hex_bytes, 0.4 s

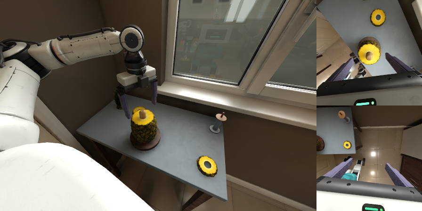R 417 110 44, 0 100 0, 84 0 -54, 128. L -72 305 346, 0 100 0, 75 0 66, 125. Base. Head 33 40. Camera 523, 0 64 77, 100 0 0

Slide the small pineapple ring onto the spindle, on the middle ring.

80080080080080080000084281D7E98247FB82905E800800800800800
